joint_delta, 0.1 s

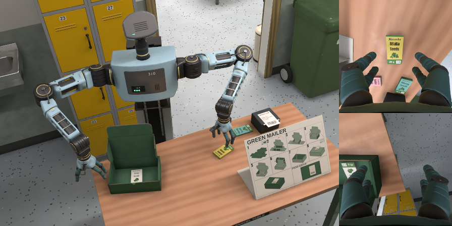R joints 101 63 -120 107 -91 69 -47, 445 -295 937, 0 0 -100, 1 -100 0, 112, tips 19 -66 131, 19 65 131, -19 66 131, -19 -66 131. L joints 89 111 -120 139 -114 70 -113, 246 369 903, 0 -1 -100, -82 -57 1, 79, tips 18 48 131, 19 -47 131, -19 -47 131, -19 47 131. Torso joints 763. Base. Camera 1525 138 2223, -76 -2 -65, 4 100 -8

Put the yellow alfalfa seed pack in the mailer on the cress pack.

R500499500498500500500500t500501500i500500500m500500500r500501500 L495505503498499503489501t500500500i500500500m500500500r500500500 B500500500
